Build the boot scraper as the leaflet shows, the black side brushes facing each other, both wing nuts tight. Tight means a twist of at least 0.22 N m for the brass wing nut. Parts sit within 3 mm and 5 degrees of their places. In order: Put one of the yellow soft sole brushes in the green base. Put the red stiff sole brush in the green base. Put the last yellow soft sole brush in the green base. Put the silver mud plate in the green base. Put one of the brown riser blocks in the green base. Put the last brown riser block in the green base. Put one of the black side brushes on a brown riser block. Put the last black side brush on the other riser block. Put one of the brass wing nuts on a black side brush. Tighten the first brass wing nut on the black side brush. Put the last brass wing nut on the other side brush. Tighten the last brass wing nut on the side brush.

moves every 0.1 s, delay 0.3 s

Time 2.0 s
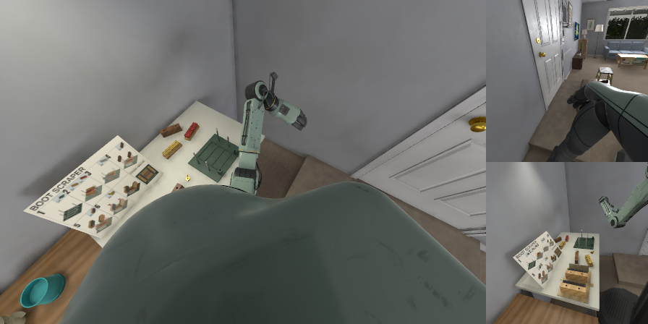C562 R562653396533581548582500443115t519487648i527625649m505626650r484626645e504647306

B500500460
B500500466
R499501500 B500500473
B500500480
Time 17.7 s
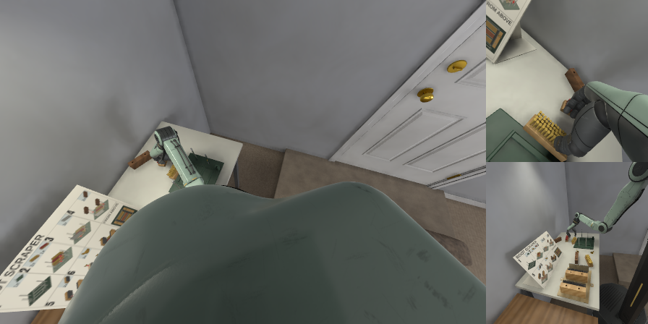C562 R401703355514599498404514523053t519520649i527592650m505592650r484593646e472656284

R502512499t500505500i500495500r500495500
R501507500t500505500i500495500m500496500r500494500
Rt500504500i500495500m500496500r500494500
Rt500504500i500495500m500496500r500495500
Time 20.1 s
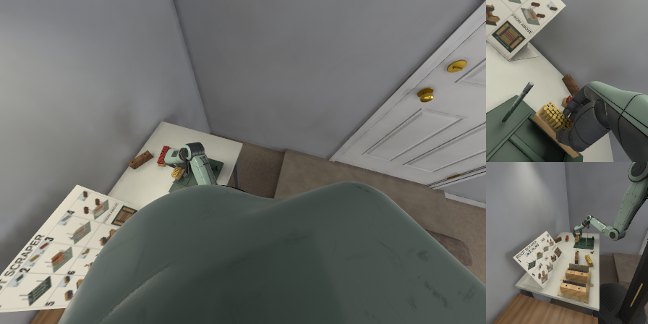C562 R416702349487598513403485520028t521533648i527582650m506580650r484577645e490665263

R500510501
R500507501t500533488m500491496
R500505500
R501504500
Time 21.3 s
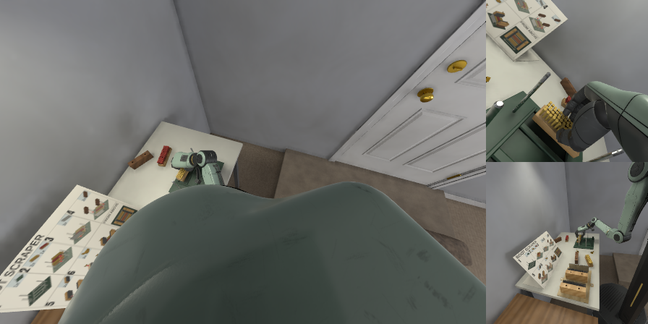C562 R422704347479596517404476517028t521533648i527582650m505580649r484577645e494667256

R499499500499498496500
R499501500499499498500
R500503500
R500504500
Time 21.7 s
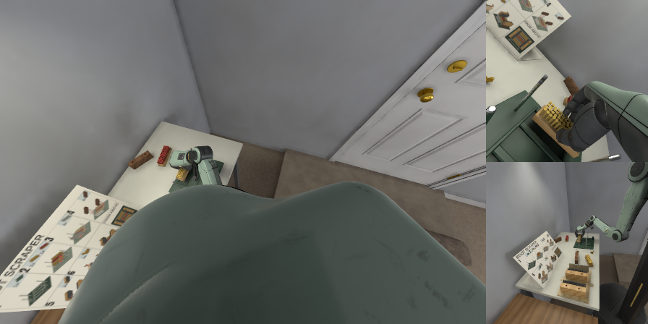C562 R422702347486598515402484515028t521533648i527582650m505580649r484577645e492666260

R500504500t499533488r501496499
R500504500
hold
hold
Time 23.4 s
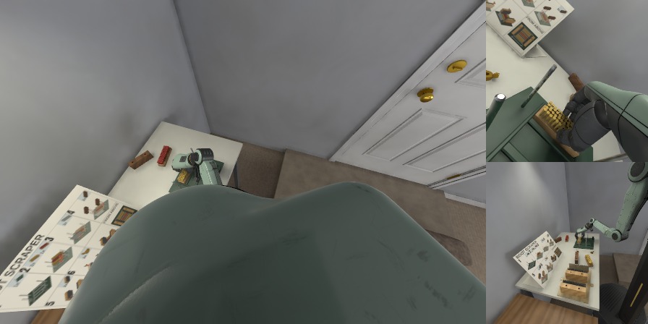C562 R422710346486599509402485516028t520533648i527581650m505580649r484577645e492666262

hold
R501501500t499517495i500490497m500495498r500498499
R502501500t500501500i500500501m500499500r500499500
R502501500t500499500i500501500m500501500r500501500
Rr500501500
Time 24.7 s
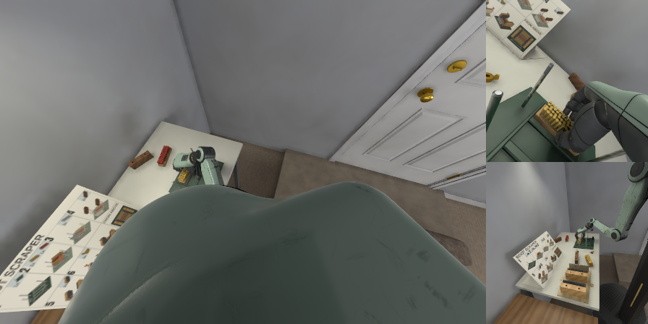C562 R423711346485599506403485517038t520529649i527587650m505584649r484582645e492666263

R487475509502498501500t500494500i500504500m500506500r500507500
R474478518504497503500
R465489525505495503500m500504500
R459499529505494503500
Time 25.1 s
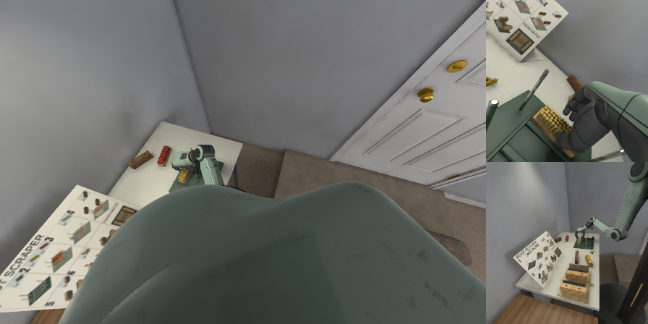C562 R422705347485599506403484517039t520527649i527587650m505584649r484585645e491665264

R457502530504493504500i501500500
R458501530502493504500
R460500530500495504500
R462499529498497504500
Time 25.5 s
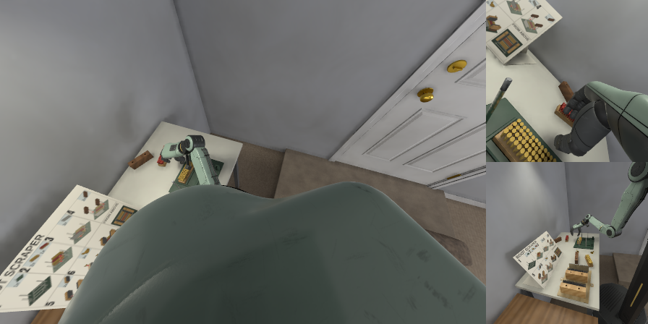C562 R410699355481598511402480510049t520522649i527591650m505590649r484591645e484662276

R468502523497498503500
R477505517497500503500
R488509509498501502500
R496510503
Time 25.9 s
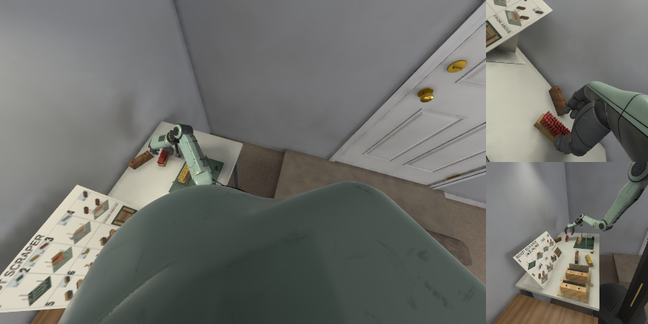C562 R389699370475596509403475500050t520522649i528591650m505591649r484591645e473652294

R500507500
hold
hold
hold
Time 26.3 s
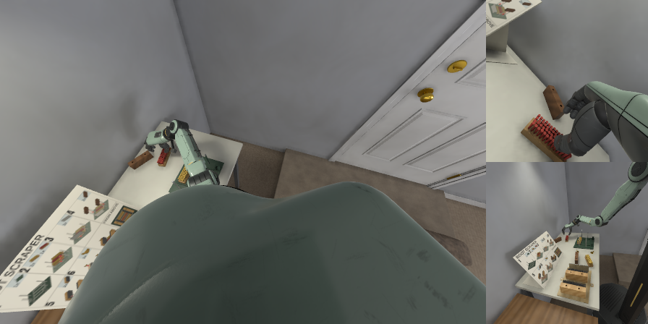C562 R382702374473596505404473501050t520522649i528591650m505591649r484591645e468646301

R501511501
R501521501
R501523500
R501520500t500502500i500499500m500499500r500499500
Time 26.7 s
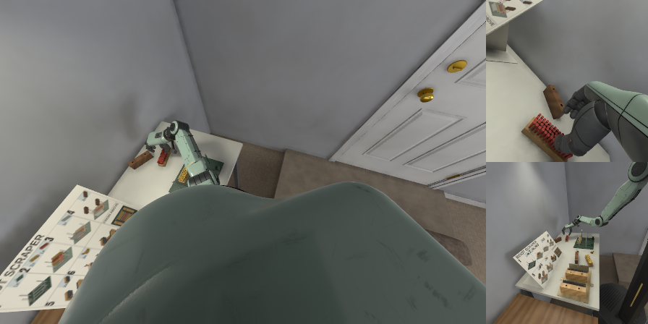C562 R382702374473596506404472501050t520522649i528591650m505591649r484591645e468646301

R501516500t500505500i500495500m500496500r500495500
R500511500t500505500
R500506501t500505500i500496500m500496500r500495500
Rt500504500i500496500m500496500r500495500
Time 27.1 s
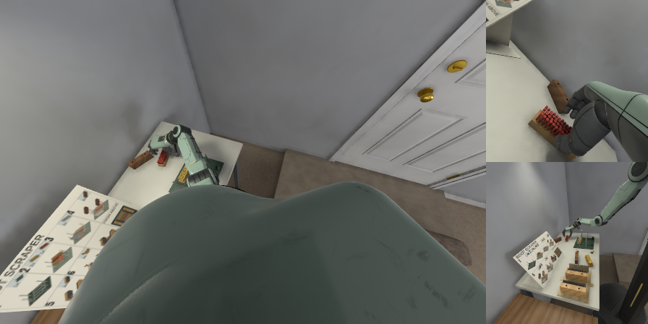C562 R383711374472596505404472501049t520522649i528591650m505590649r484591645e468645302

Rt500504500i500496500m500496500r500495500
Rt499504500i500501500m500496500r500495500
Rt499504500m500496500r500495500
Rt500499500m500499500r500495500
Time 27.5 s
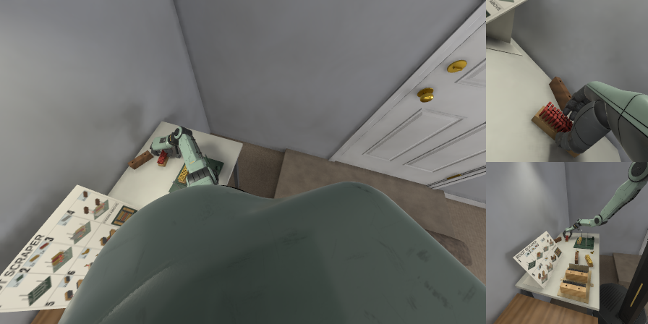C562 R383714375472596506404472501038t520528649i528585650m505585649r484584645e467644303

Rt501512497i499492499m500498499r500498500
Rt502526492i499484497m501494498r500497499
Rt503535487i499480495m501491497
Rr500496499
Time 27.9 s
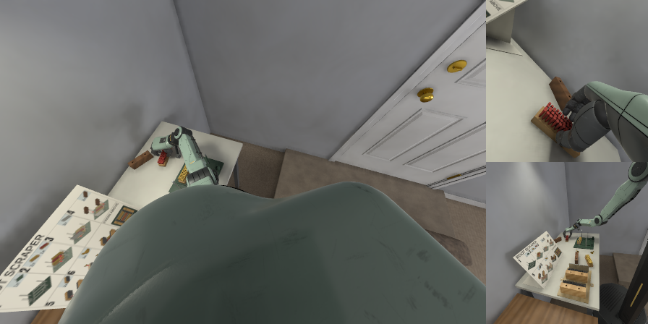C562 R383714375472596506404472501035t519530649i528586650m505582650r484579646e467644303

Rt503533488i500480494m500490497r501495499
hold
R500500500
R501492499
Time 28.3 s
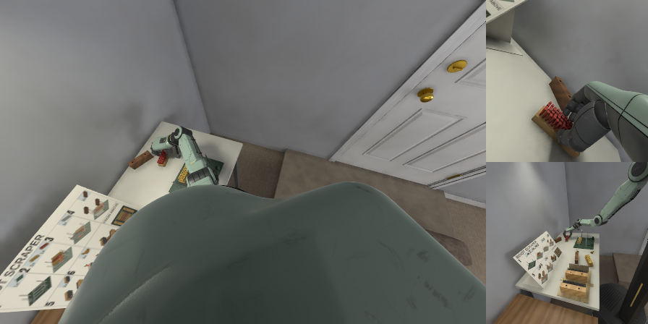C562 R383714374473596506404472501029t520534648i527583650m505581649r484578645e467644303

R503483498
R509478494500501500500
R515478488500502499500
R518477486
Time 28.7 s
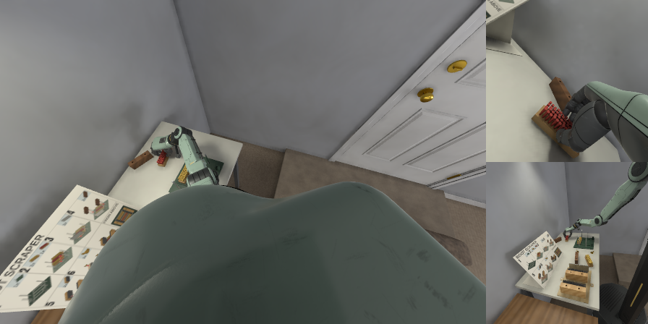C562 R383712374473596506404473501029t521533648i527582650m505580649r484577645e468645302

R522476485501501500500
R525475483501502500500
R528473481501502500500
R530470479501502499500
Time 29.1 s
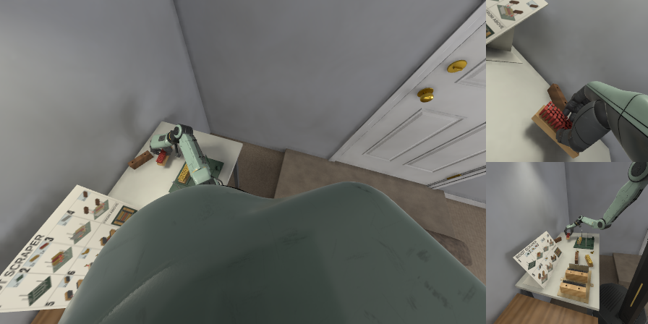C562 R389702370473596507404473503029t521533648i527582650m505580649r484577645e473652294

R533469479500503499500t501533488r500495499
R534469480500504499500
R536473480501504499500
R538477479502503499500
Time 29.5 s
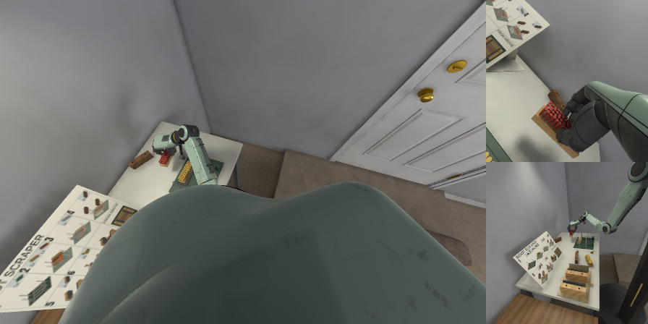C562 R401689362474596511404473506029t521533648i527582650m505580649r484577645e481659282

R541486477501503499500r500497499
R542496475501504499500
R536513478501504499500
R526532484
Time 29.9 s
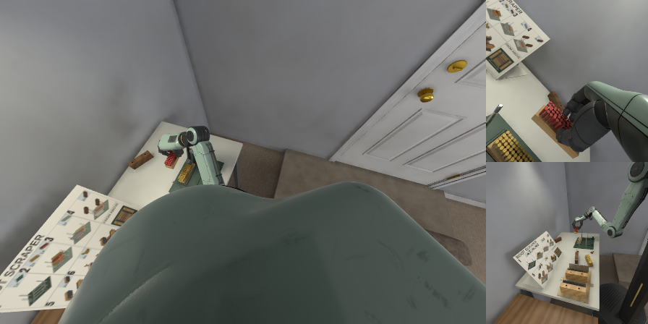C562 R418676353475596515404474511029t521533648i527582650m505580649r484577646e489663272

R515543491500501500500t500533488r501496498
R505546497
R501541500500500499500
R501532500
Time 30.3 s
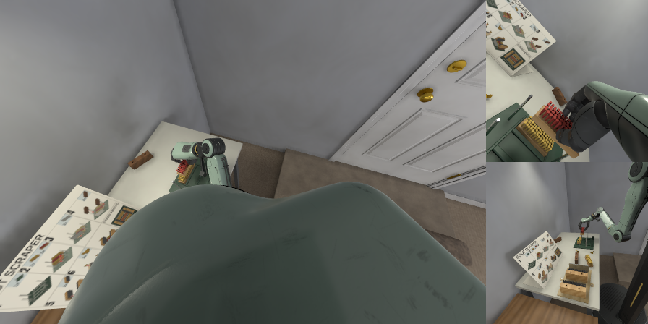C562 R433681344476596518405474515029t521533648i527582650m505580649r484577645e495667257

R501523500
R500515499
R500509499
R500506500
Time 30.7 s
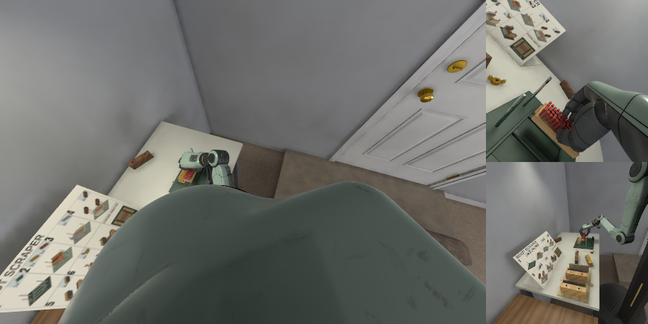C562 R435698343477596518405474516029t520533648i527582650m505580649r484577645e497667250

R500505500
R500505500
hold
hold
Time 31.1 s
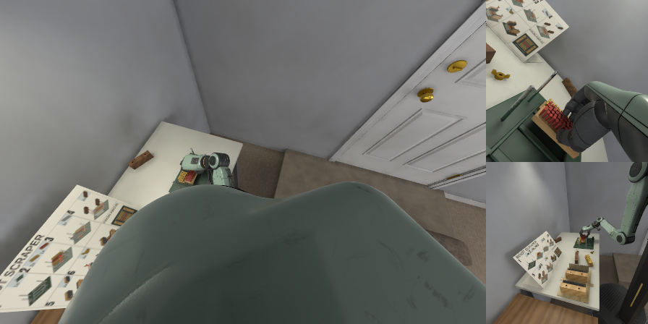C562 R435703343477596518405474516029t520533648i527582650m505580649r484577645e497667250

R500502500
R500507499500499498500
R500511499500499497500
R499512499
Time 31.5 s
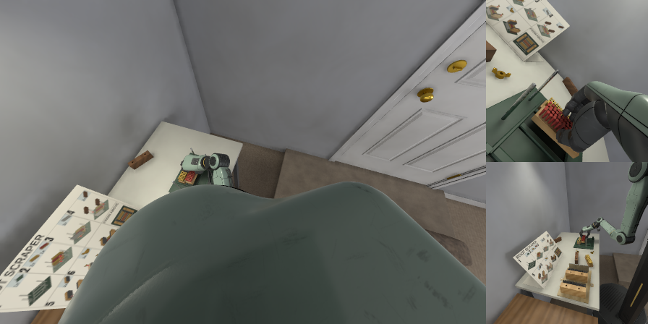C562 R435704343477596518405474516029t520533648i527582650m505580649r484577645e497667250

R500511499
R500508498
R499505497499500500500
R499504499496500501500
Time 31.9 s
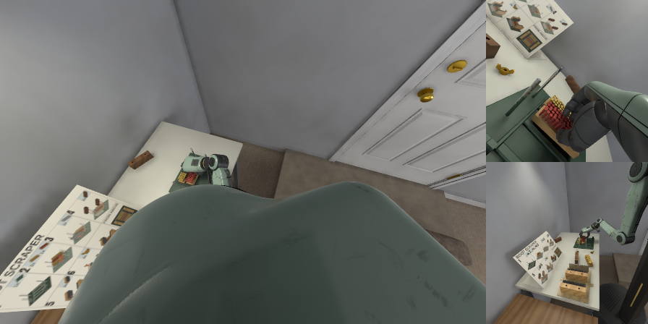C562 R435708343479596518404477515029t520533648i527582650m505580649r484577645e497667250

R501504502494500502500
R501505503495500502500
R500504502497500501500
hold
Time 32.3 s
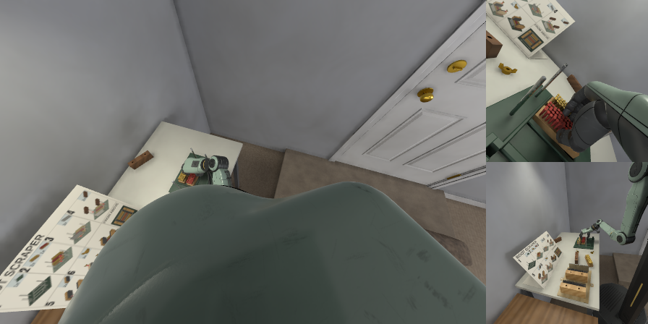C562 R435710342479596516404477515029t520533648i527582649m505580649r484577645e497667250

hold
R501502500t499517495i500490498m500495498r500498500
R503501500t500501500i500499500m500499500r500499500
R502501500499500500500t500499500i500501500m500501500r500501500
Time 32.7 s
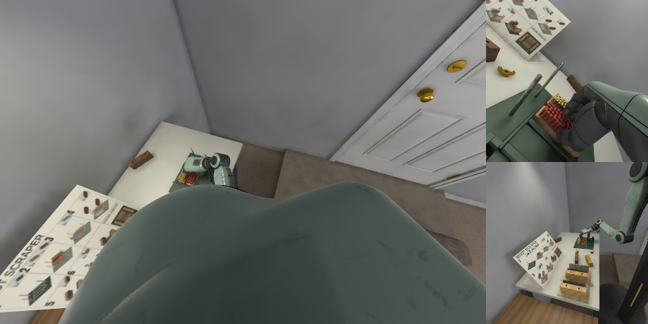C562 R435711343477597510405475517029t520533648i527582649m505580649r484577645e496667253

R501501500
Rt500500499i500500499m500501500r500501500
Rt500499500i500501500m500501500r500501500
Rt500497500i500502500m500503500r500503500
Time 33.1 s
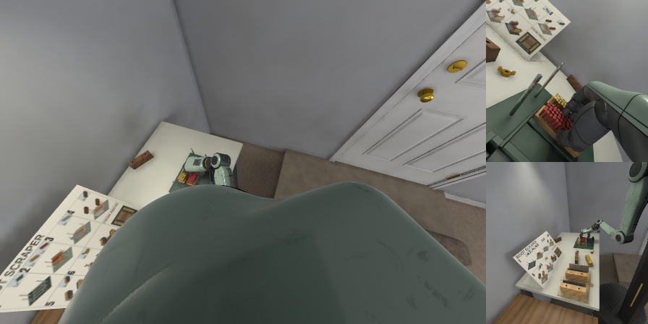C562 R435711342477597510405475517032t520532649i527583650m505581650r484577645e497667253

Ri500502500r500503500
Ri500502500m500501500
R500499500
R500491500i500499500
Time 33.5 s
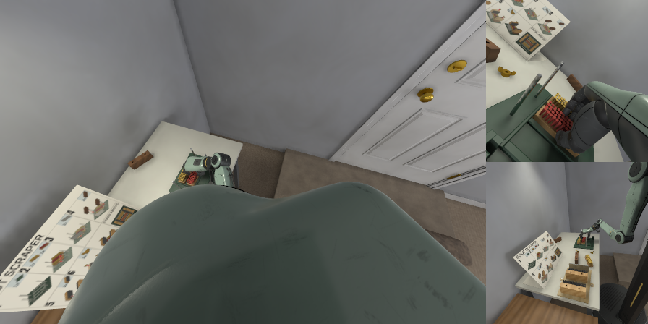C562 R436711342477597509405476517036t520530648i527586650m505584650r484580645e496667253

R500481500t500499500r500502500
R500469500t499499500r500503500
R500460500i500499500
R500459500i500498500
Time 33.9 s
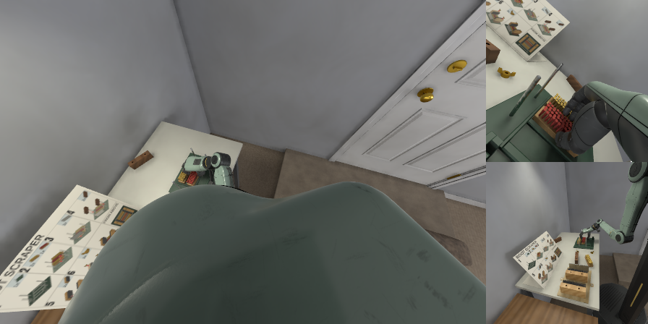C562 R436709342477597509405476517039t520528648i527587650m505585650r484582645e496667253

R500462500
R500469501
R500477501
R499484500
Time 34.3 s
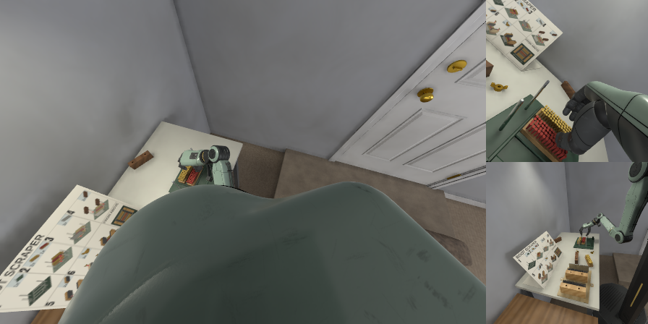C562 R436694342477597510405476517039t520527648i527586650m505585650r484585645e496667255

R499491500
R500496500
hold
hold
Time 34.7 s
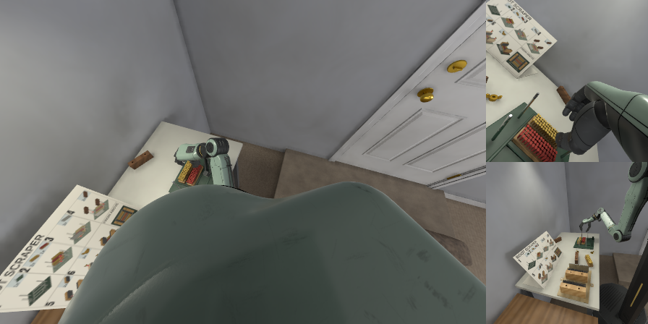C562 R436681342477597510405476517038t520527648i527584650m505585650r484585645e495666259

hold
B498500501
B490500503
B480500506
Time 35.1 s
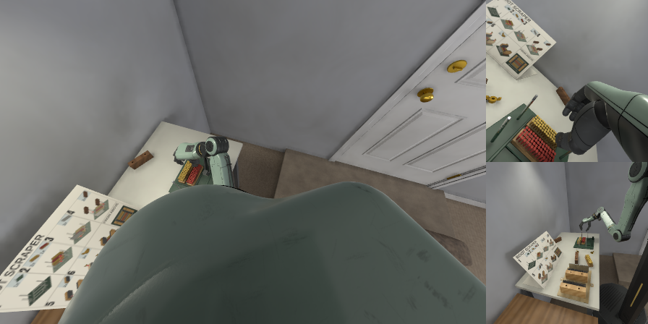C562 R436679342477597509405476517038t520527648i527584650m505585650r484585645e495666259

B470500510
B461499513
B453499516
B448499516
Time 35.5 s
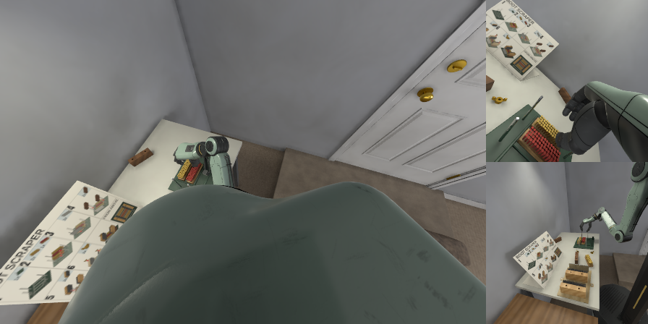C562 R436680342477597509404476517038t519527648i527584650m505585650r484585645e495666260

B445499517
B443499518
B443499518
B446499517
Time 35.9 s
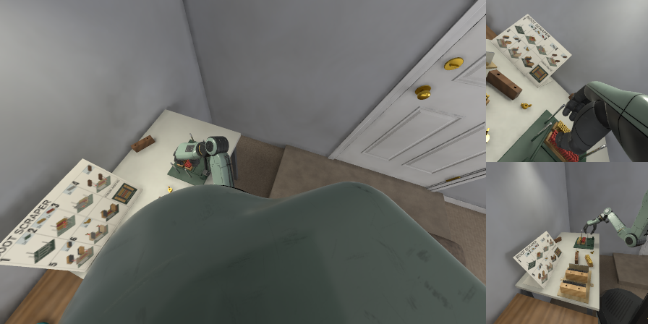C562 R436679342477597509404476517038t519527648i527584650m505585650r484585645e494666262

B450499515
B457500513
B465500511
B474500509
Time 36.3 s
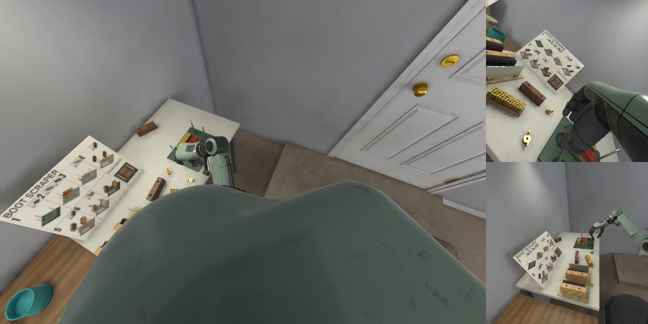C562 R436679342477597510405476517038t520527648i527584650m505585650r484585645e493666262

B484500506
hold
hold
hold
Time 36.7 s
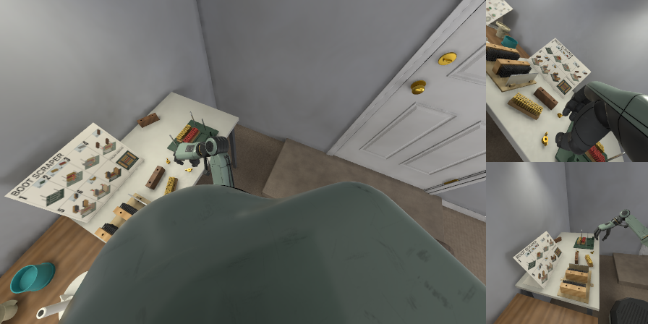C562 R435679343477597510405475517038t520527648i527584650m505585650r484585645e494666261

hold
hold
hold
hold
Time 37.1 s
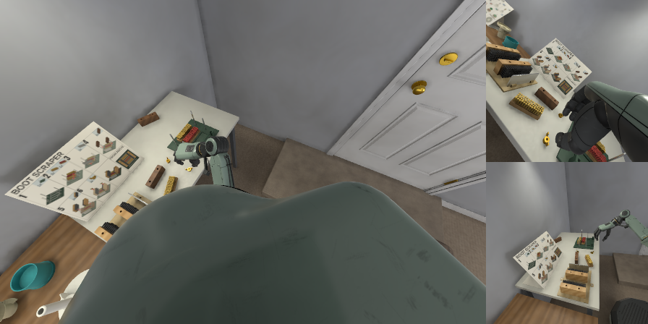C562 R436680342477597509404476517038t519527648i527584650m505585650r484585645e495666259

hold
R491506496501498500500t500497500i500503500m500503500r500503500
R482512489501496500500t500494500i500506500m500506500r500506500
R473517483501495500500
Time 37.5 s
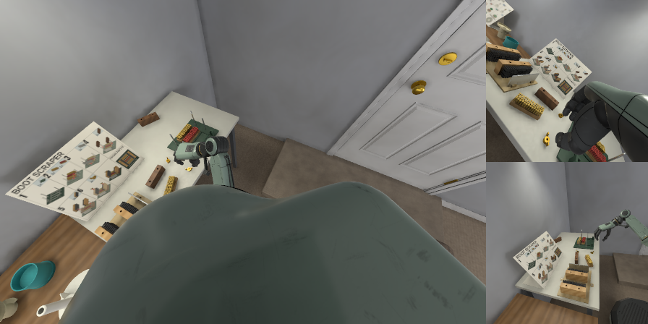C562 R436679342477597509405476517038t519527648i527584650m505585650r484585645e495666259

R465521481502494501500
R461524480501493501500
R462524479500492501500
R464522480500492502500
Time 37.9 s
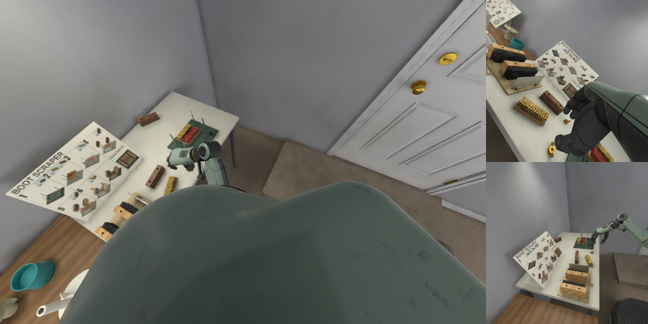C562 R426685337477597509404476511049t519522648i527590650m505590650r484591645e495666257

R468521483499493503500
R475520486498495502500
R482518490499496502500
R491514496
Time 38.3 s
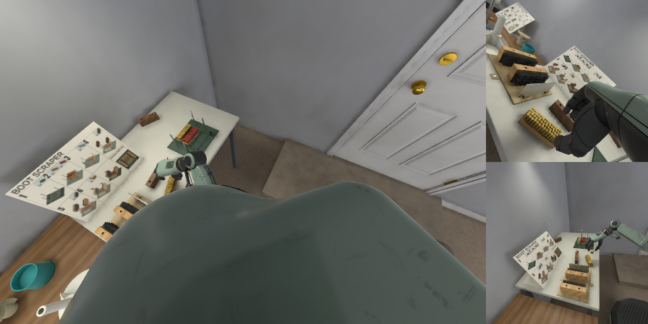C562 R412694329475597507403475500050t519522648i527590650m505591650r484591645e494667255

R498511499
R500506500
R500502500
hold
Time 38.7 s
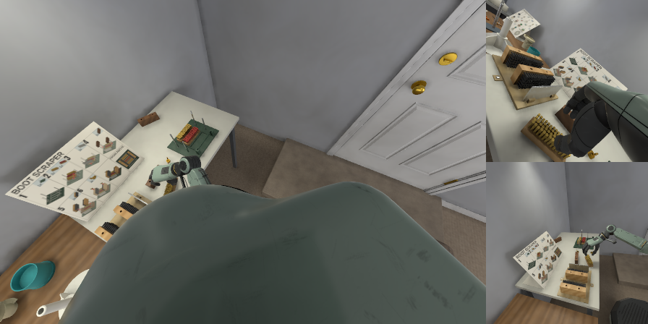C562 R403702324473596504404473495050t519522648i527590650m505591650r484591645e492667255

hold
R500511500
R500521500499501500500
R500523500
R500520501t500502500i500499500m500498500r500499500
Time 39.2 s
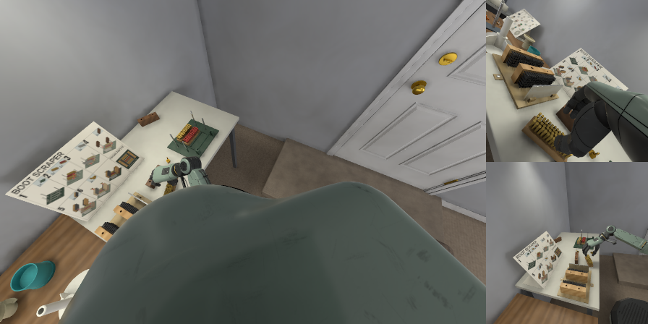C562 R403703324472596504404472495050t519522648i527590650m505591650r484591645e493667255

R500515500t500506500i500496500m500495500r500496500
R500510500t500505500
R500506499t500504500i500496500m500495500r500496500
R500503500t500503500i500496500m500495500r500496500
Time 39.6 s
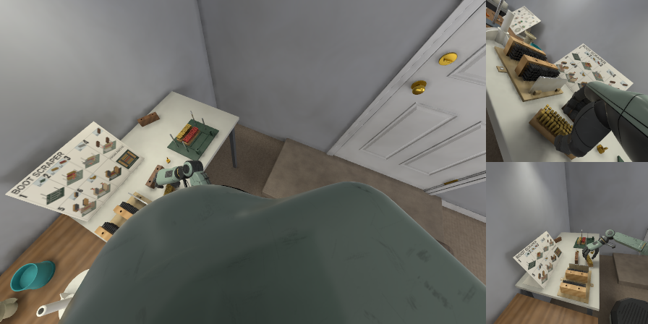C562 R403712324472596503404472496048t519523648i527590650m505589650r484590645e493667255

Rt500503500i500496500m500495500r500496500
Rt500503500i500496500m500495500r500496500
Rt500503500i500496500m500495500r500496500
Rt500505499i500498499m500499499r500495500
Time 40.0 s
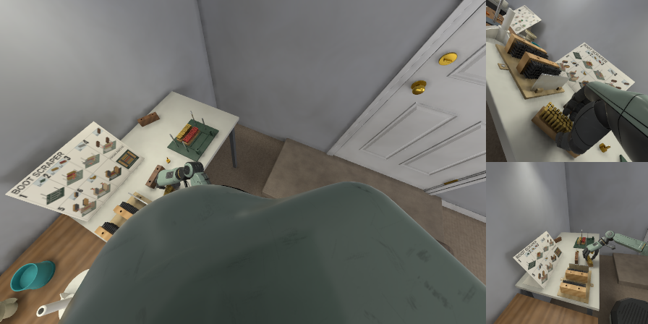C562 R403714324472596504404472496036t520528648i527584650m505583650r484585645e493667255

Rt501518496i500492498m501496498
Rt503530491i500485496m501493497
Rt503533489i499482495m501491497r500496499
Rt503533488i499480494m500489496r500495499
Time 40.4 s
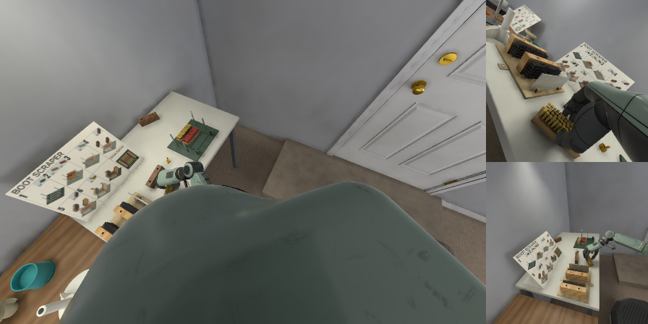C562 R403714324472596504404472496032t520530648i527582649m505580650r484579645e493667255

Rm500488496
hold
R500499500
R501491502500501500500
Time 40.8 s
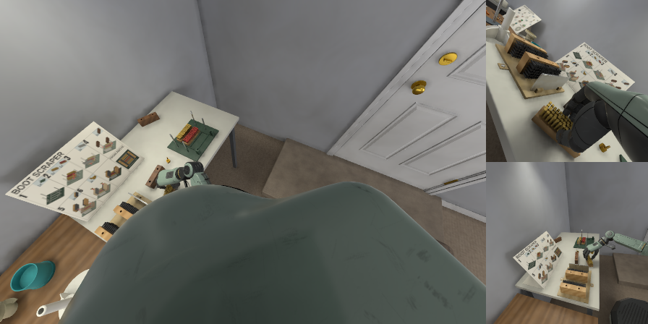C562 R403714324472596504404472496029t520532648i527581649m505580649r484578645e493667255

R502480506
R505471517500502499500
R508466530501504499500
R509464537501505499500
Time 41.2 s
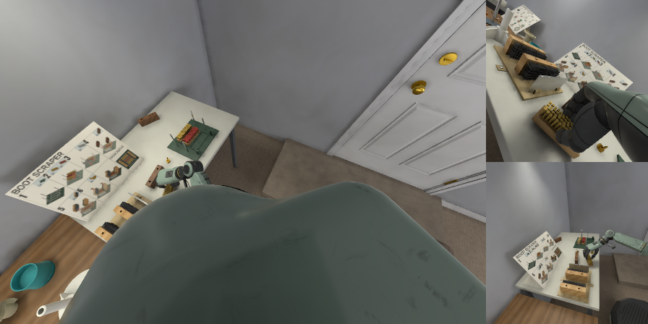C562 R403711325472596504404472497029t521532648i527581649m505579649r484577645e493667255

R510465538500505499500t501533488m501490497r500496499
R512467539501505499500
R513469540501505499500
R514471542501506499500
